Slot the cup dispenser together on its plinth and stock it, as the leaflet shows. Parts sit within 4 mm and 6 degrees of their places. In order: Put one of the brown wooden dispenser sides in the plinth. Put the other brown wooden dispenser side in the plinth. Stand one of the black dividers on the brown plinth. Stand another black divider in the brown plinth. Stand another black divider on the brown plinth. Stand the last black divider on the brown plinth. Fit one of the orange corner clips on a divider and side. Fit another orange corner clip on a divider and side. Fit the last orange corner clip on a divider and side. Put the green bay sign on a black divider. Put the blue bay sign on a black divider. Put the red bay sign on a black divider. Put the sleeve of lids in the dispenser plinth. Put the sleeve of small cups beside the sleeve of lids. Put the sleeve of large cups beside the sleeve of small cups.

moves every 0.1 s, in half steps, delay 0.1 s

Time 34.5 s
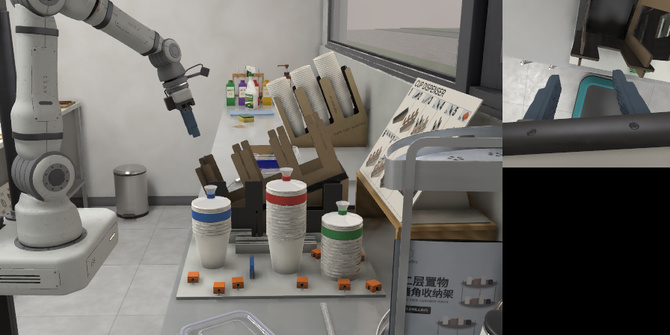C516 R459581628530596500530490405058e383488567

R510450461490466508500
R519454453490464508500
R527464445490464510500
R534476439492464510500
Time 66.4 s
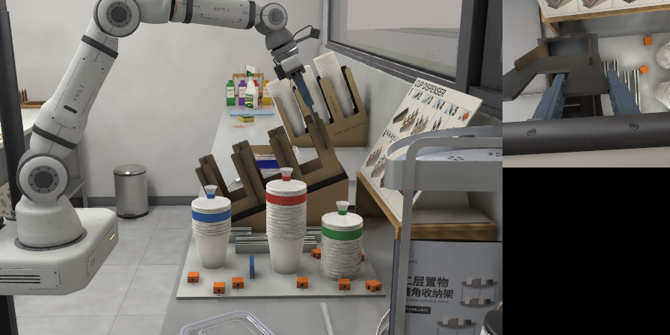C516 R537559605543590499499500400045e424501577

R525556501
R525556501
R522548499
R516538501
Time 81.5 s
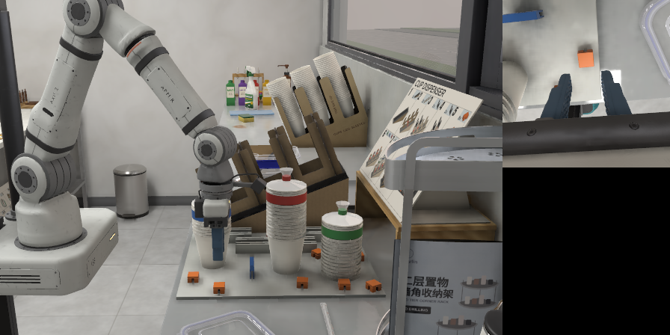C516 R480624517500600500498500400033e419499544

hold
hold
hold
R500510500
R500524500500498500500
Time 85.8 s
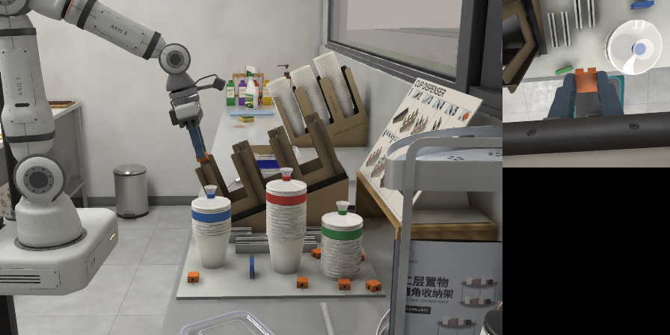C516 R468583575525597499499499400023e371488560

R480530607501500487500
R481530602501498487500
R483528592502498489500
R488520568502500491500
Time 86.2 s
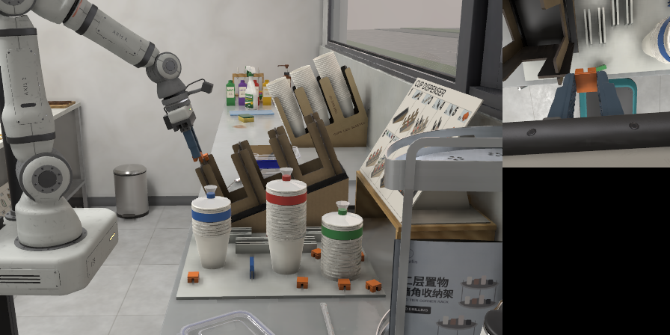C516 R464589596534594499500499400023e372488559

R493514542
R496508519502500498500
hold
hold
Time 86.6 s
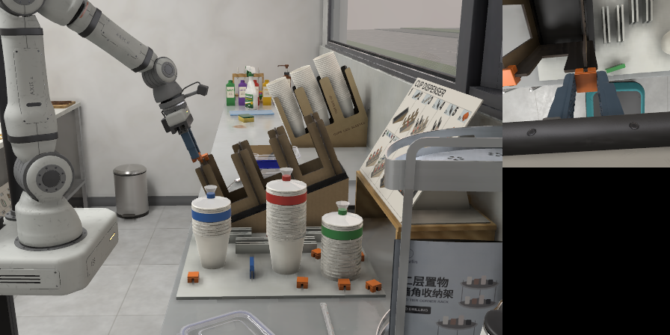C516 R462592604537593499499500400023e375488560

hold
R504508501
R506516501
R506520501
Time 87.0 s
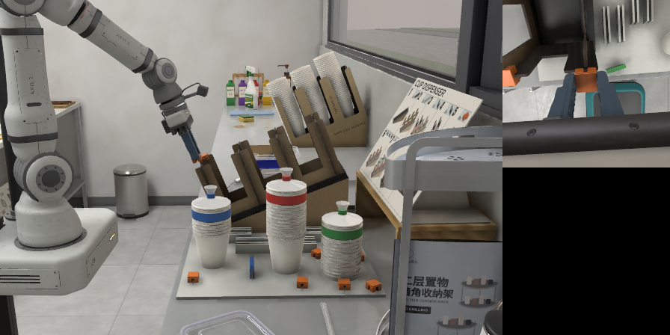C516 R463593604537593500499500400023e376488560

R506516501
R506510501
R506508499
R506510499
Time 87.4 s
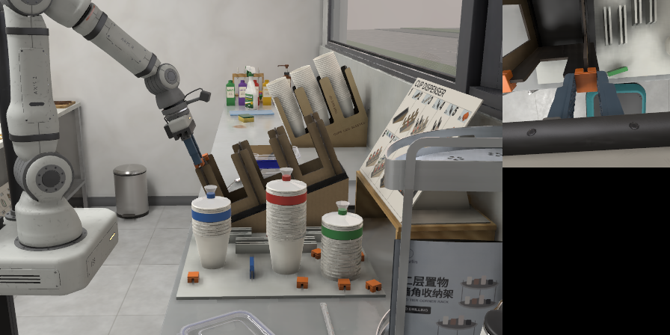C516 R464596604537593500499500400023e378488562

R506512499
R504510501
hold
hold
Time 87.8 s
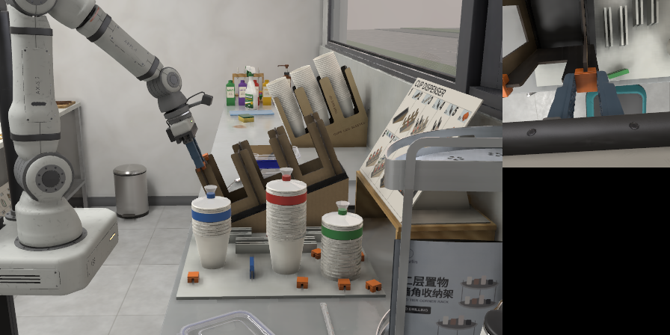C516 R465598604537593500499500400023e381488563

hold
hold
R502502498500500500510
R502504498
R500502500
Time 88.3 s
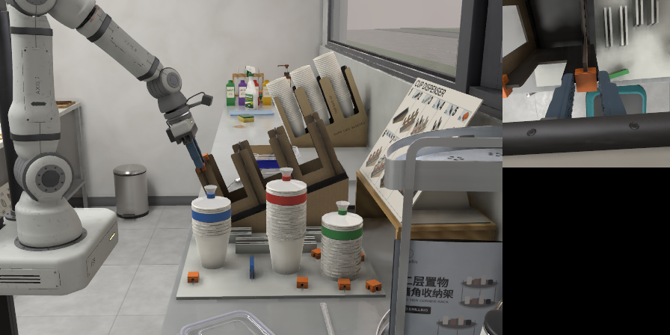C516 R465598604537593500499500400031e381488564

hold
hold
hold
R496488499
R489476498498496500500
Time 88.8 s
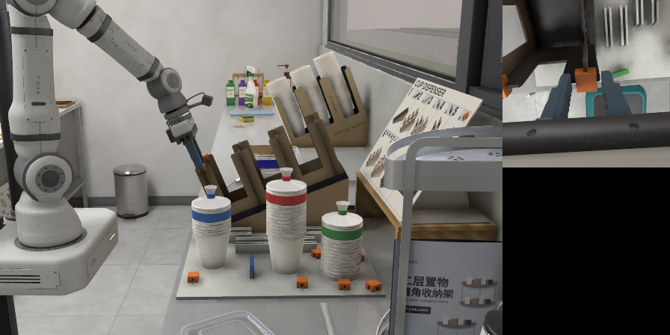C516 R465598604537593500499500400033e381488564

R482456494497488503500
R479444486493478508500
R481444469491470508500
R486454452491466508500
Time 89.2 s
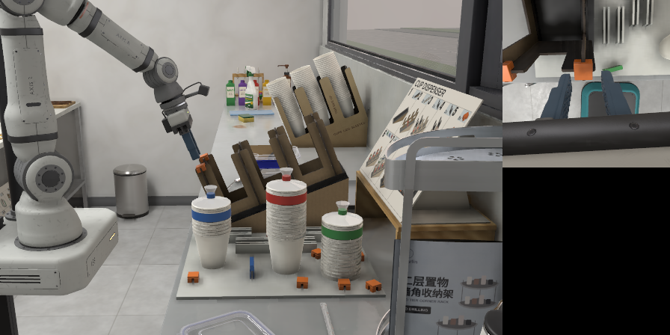C516 R462590603535594500508497400033e374488559

R494470432491464508500
R500482416492464510500
R507492407492464510500
R508496402491464508500
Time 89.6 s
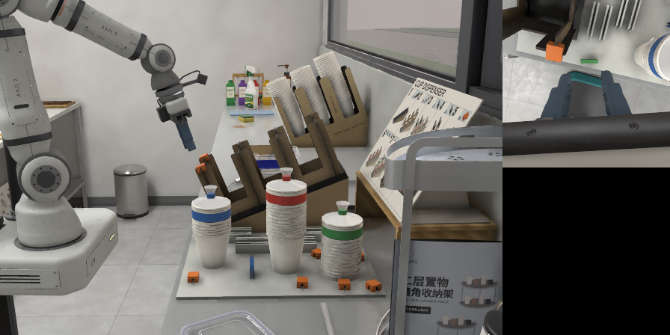C516 R460583589528596503533493406033e364489556

R508502402491464508500
R508510402491466508500
R510520402493464508500
R509528400493464506500
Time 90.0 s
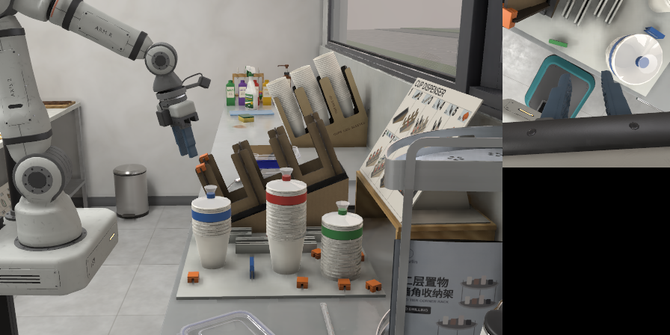C516 R462583569522597505557491418033e364489561

R507536400493464506500
R506546403495464507500
R509554408495464507500
R508560412495464507500
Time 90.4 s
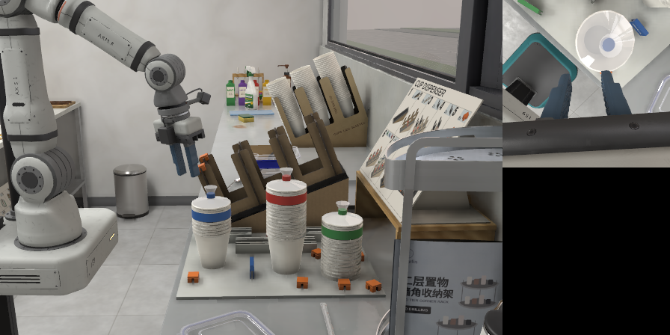C516 R463590548516599507577493436033e374488562

R506566425495464507500
R505572438497464505500
R504578454497464505500
R501582467497464507500
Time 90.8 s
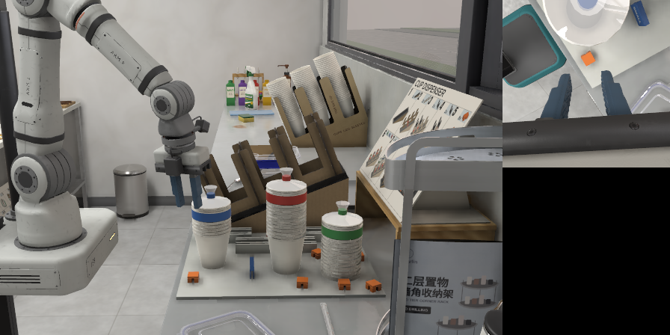C516 R464603533509599509591495459033e390489556

R500582482499466506500
R500576492501470504500
R500556498500478502500
R500536500498486500500
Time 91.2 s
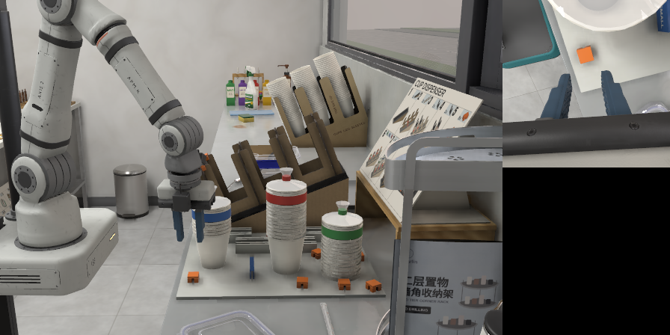C516 R464620528503599511598499483033e406493548

R500516502
R500504502500498500500
R498500500
hold
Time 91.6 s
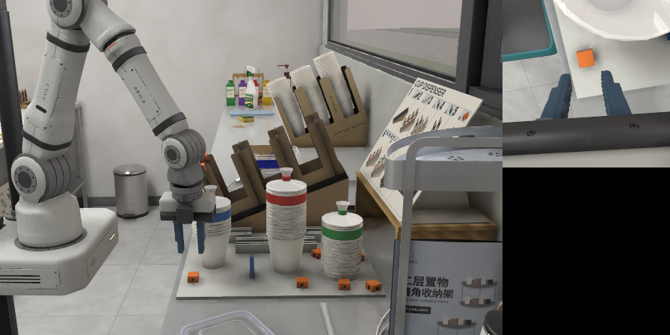C516 R464625528501599510599500489033e410495547

R500502500
R500508500500498500500
R500520502500496500500
R500538502500490500500
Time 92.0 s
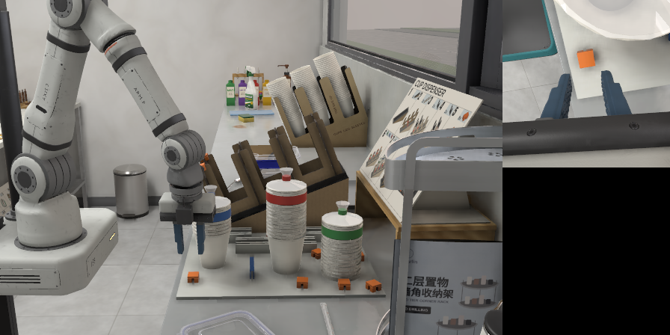C516 R464626528501599510599500490033e411495547

R503552503500486500500
R501554504500488500500
R501546504500494500500
R498534502
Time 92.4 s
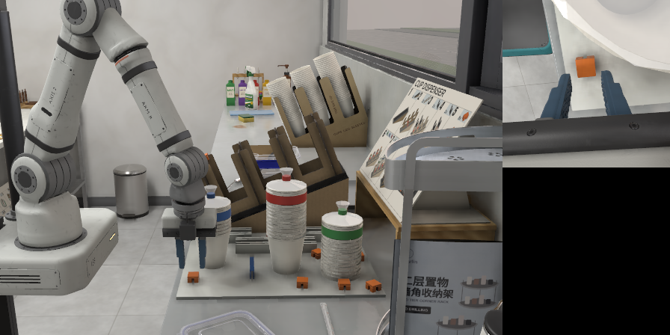C516 R465636529500599511600500498033e419499543

R498524502
R500512502
hold
hold
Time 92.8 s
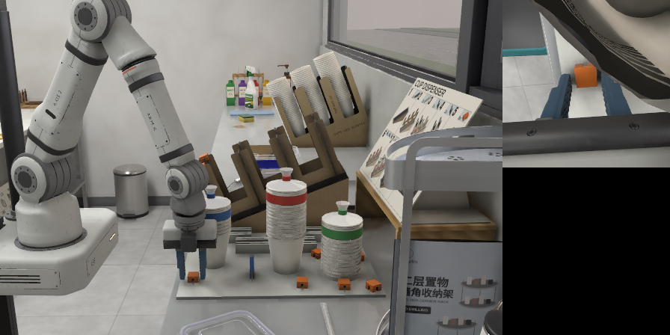C516 R464641529500599510600500499033e423501542

R500500500500500500467
hold
hold
hold
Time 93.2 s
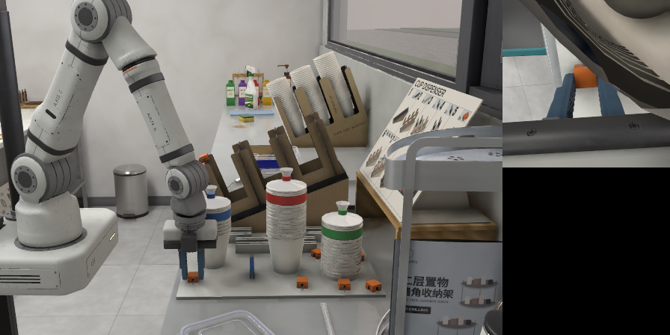C516 R464641529500599510600500499024e423501542

hold
hold
R500486498
R499470496
R499444494
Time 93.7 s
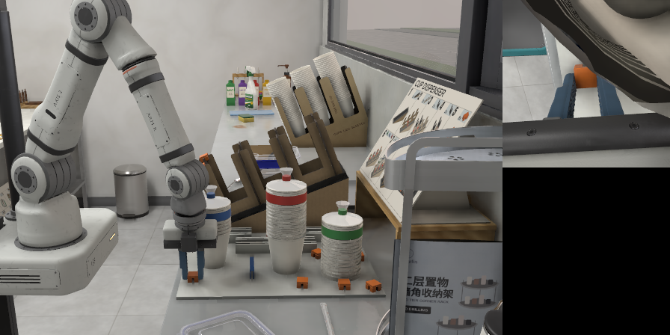C516 R465640529500599510600500499023e422501542

R498422492
R498404490
R498394490
R502392498
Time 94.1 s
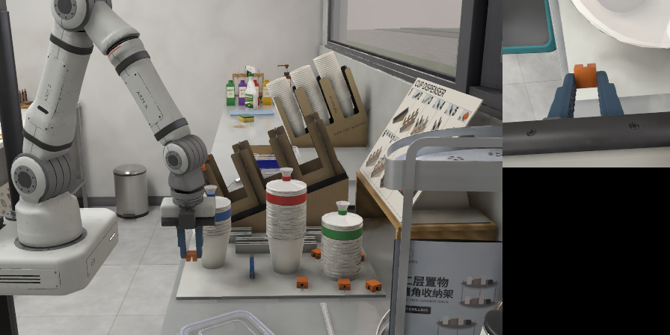C516 R464625528501599510600500498023e410495547

R504394507500500500500
R507398523500498498500
R510402537501498496500
R512412557501500494500
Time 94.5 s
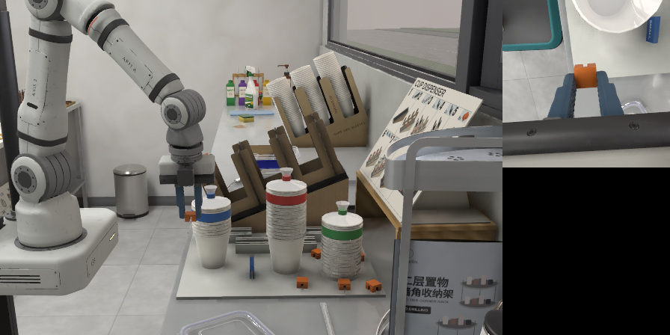C516 R465603529501599510600499499023e395490554

R516424572500500492500
R518438586502500491500
R522452593502500491500
R523464599502500489500
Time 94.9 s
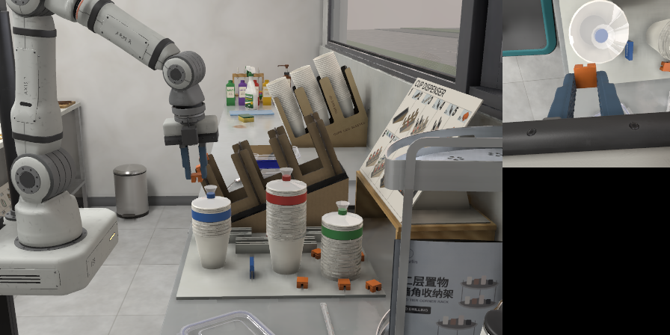C516 R468586543507599510600493499023e383488560

R522470604502500489500
R523476606502500489500
R525482605502500489500
R525488607501500487500
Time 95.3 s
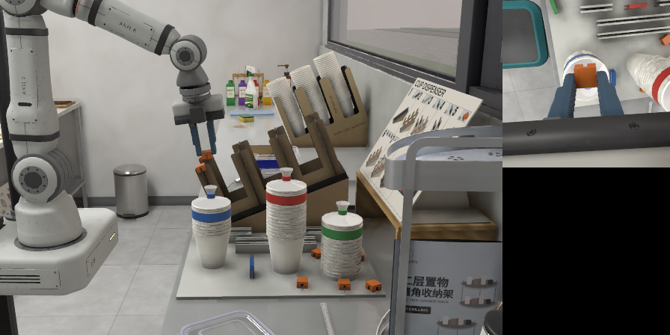C516 R473579565514599510599486499023e378488562

R523492608501500487500
R523496608502500489500
R525502607502500489500
R525510607502500489500
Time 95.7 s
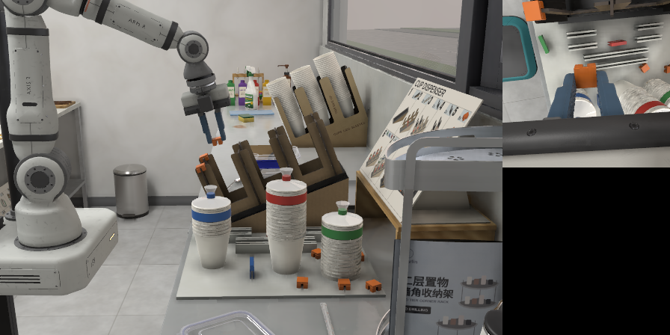C516 R478577587522597509598478499023e380488562

R523512608501500487500
R525514607501500487500
R525516605502500489500
R523516599502500489500
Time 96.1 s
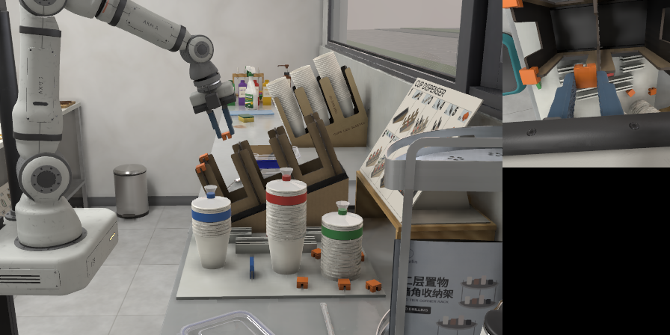C516 R483579609530595509595470499023e387489566

R519516588502500489500
R514512565
R511508541501498496500
R506504517
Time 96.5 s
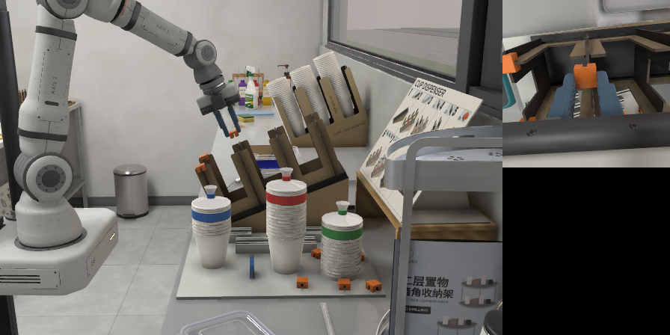C516 R487581627536593510593464498023e395490574

R501500506
hold
hold
R502508498
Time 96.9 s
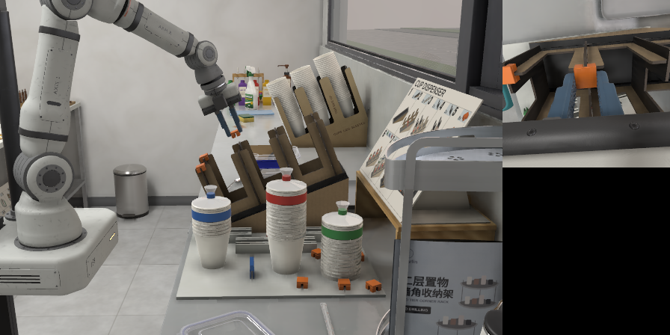C516 R488582630537592510593463499023e396491575

R505516495
R507520496
R506518501
R503512503
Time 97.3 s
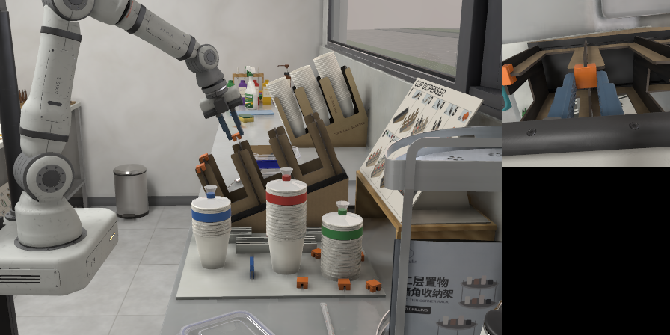C516 R489585629537592510593463499023e397491575

R503508503
R504510501
R506512501
hold
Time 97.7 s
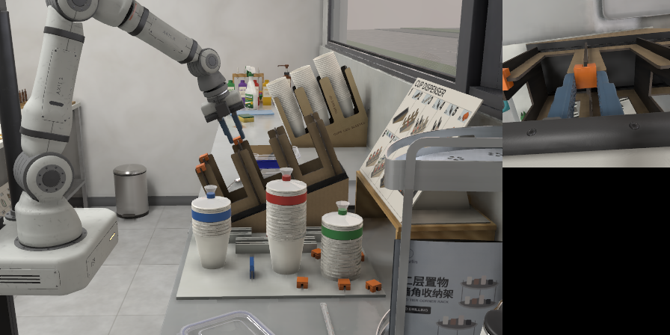C516 R490587630537592510593463499023e399491577

R500502500
hold
hold
R500502500
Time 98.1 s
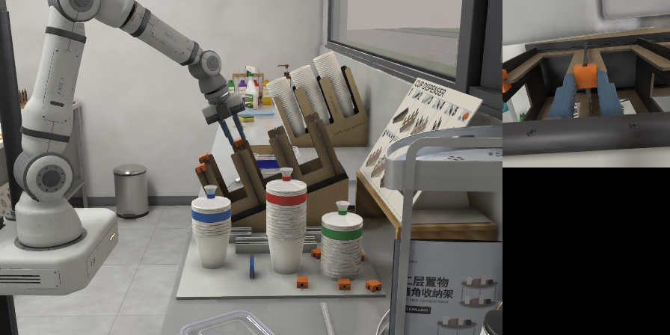C516 R490588630537592510593463499023e400492577

R502504500500500500510
hold
hold
hold
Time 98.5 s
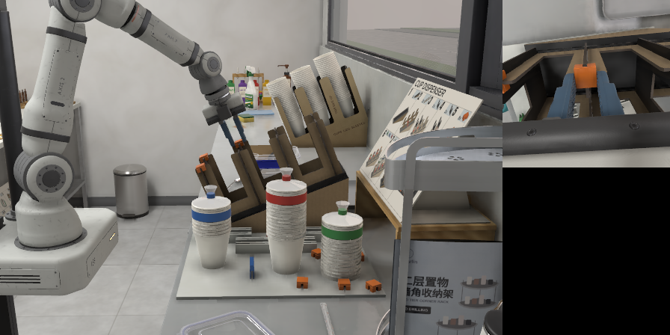C516 R490589630537592510593463499028e400492577

hold
hold
R495488497
R490474492
R492458471500502502500
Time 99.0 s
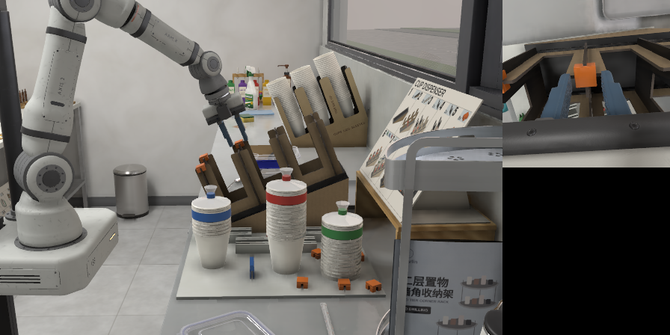C516 R490588630537592510593463499033e399492577

R498452445503502503500
R513460419504504507500
R524472403504504509500
R531478397504504509500
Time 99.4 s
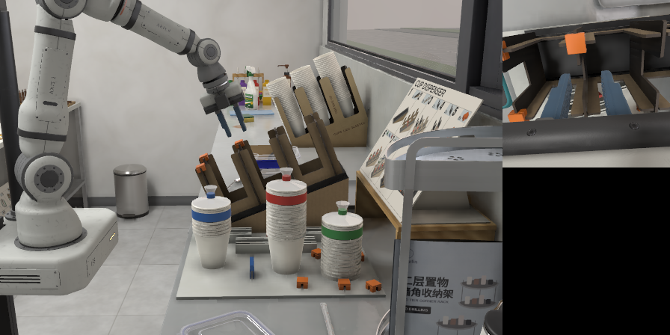C516 R490579619535593511594466497033e394490571

R531478395504504509500
R531478395504506509500
R531480395502506510500
R531484395502504510500
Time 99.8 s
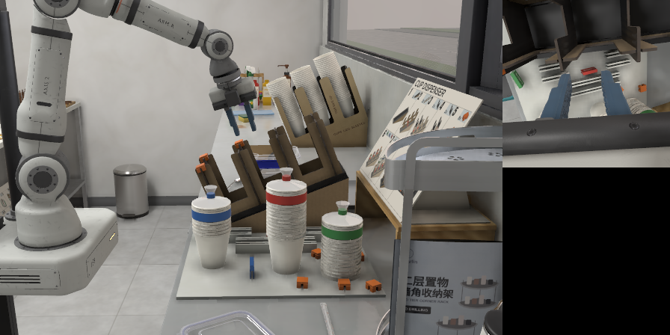C516 R496574597528595514596472493033e394489566

R531488395502504508500
R531492395502504508500
R531496395502506510500
R532500393502506510500
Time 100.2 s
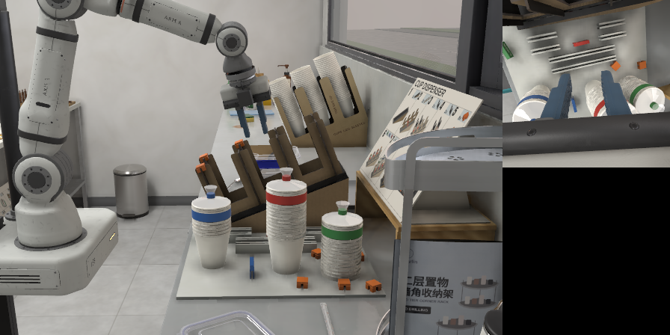C516 R503572575523596515597479489033e400490563

R532504393502504510500
R530510393502504510500
R531514395502506508500
R531518395502506508500
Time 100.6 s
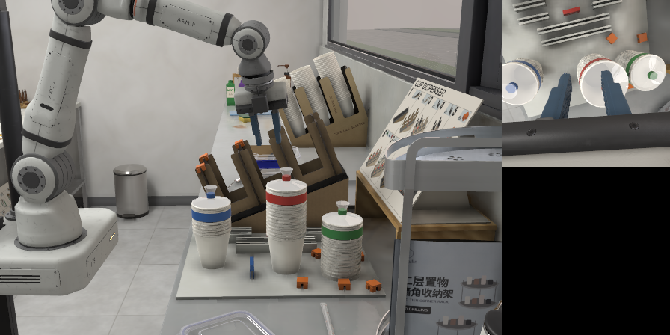C516 R509572552516597517598487485033e410494556

R529520398502504510500
R530532400502504510500
R531544405502506508500
R529562418502506508500
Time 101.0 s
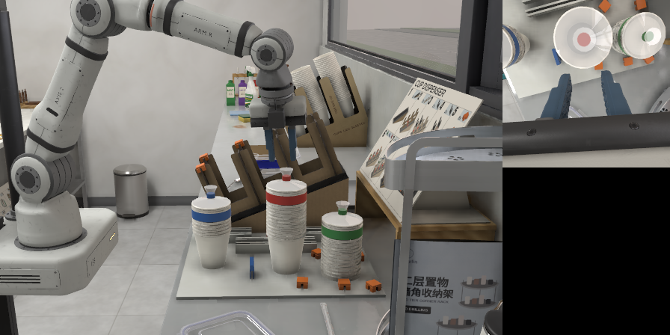C516 R515577530510598519598494482033e423500547

R527578433501504506500
R523594456501502504500
R517602476501502504500
R511600496
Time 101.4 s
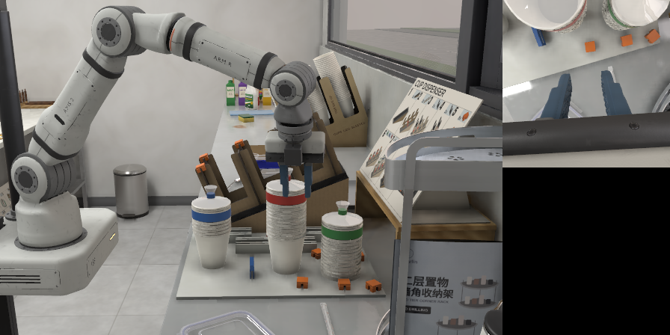C516 R521593516505598520598499479033e435510538

R508592507
R503568512
R502542508
R501518504
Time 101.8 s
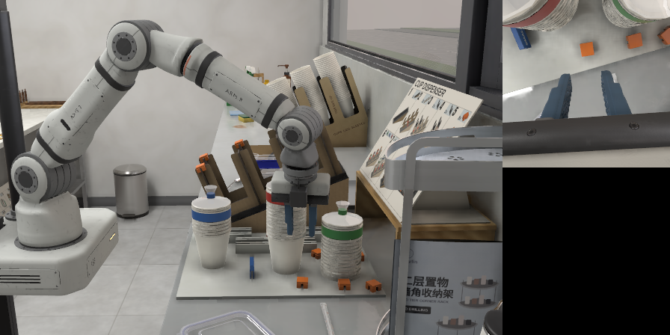C516 R523612516504598520598500478033e442516536

hold
hold
hold
hold
R500510502
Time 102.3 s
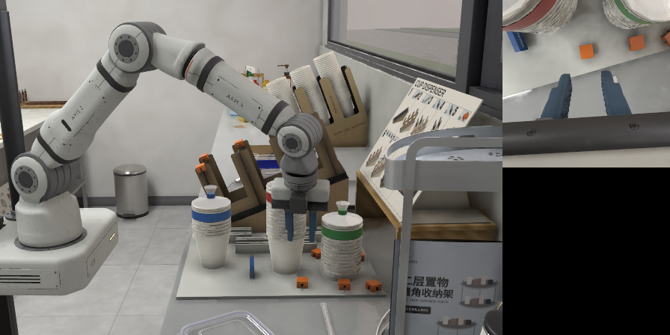C516 R523615516505598520598500478033e443516536

R501522506500498500500
R502546510500494500500
R503564514500494500500
R505576515500492500500
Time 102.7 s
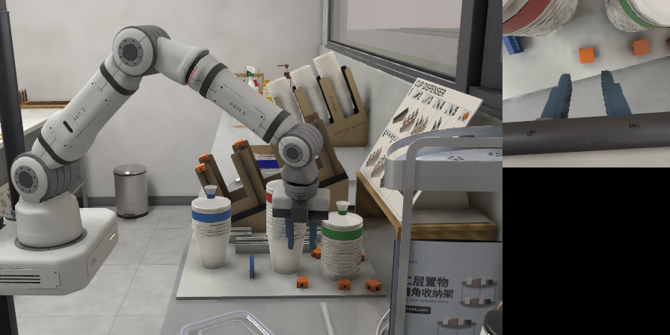C516 R523621518504598520598500481033e444518536

R506578517500492500500
R503568516
R503552512500498500500
R502536508
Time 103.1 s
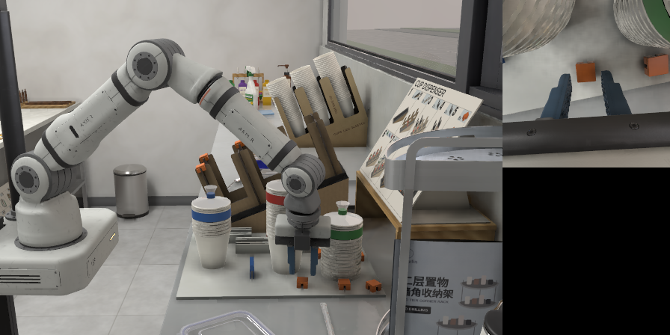C516 R524637521503598520599500485033e451525535

R501526506
R498514502
hold
hold
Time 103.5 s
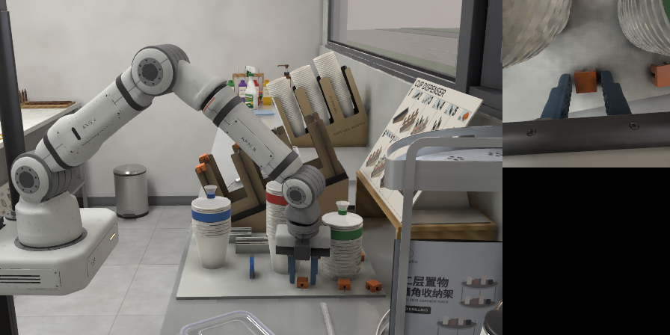C516 R524641522503598520599500485033e453528535

R500498500500500500467
hold
hold
hold
hold
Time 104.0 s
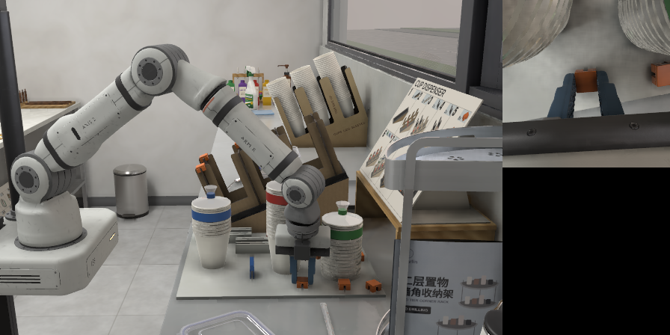C516 R524641522503598520599500485024e453527535

hold
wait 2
R500486500
R498470498
R492442493
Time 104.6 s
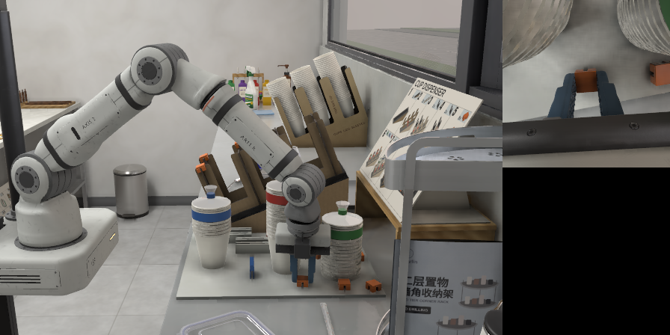C516 R524640522503598520599500485023e453527535

R488420490
R485402487
R485396487
R483392485
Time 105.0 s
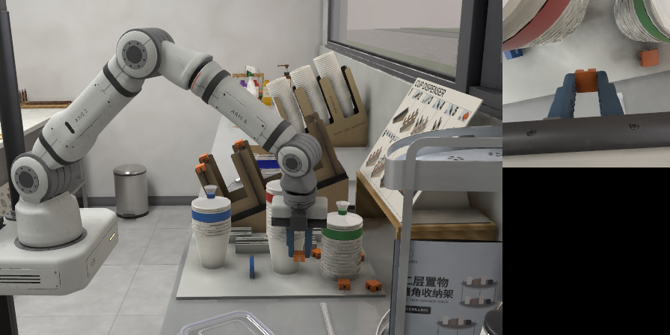C516 R522622520503598520599500485023e446519537

R483392485
R483392487500498500500
R482392494
R477394507500500498500
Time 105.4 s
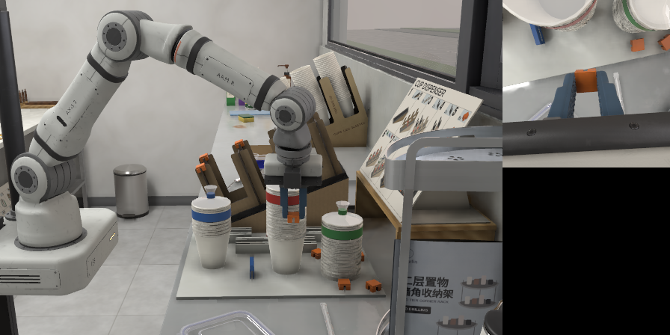C516 R518599517503598520599500486023e437511538

R474398524501500496500
R469412548501498494500
R467426566500496492500
R467444585500494490500
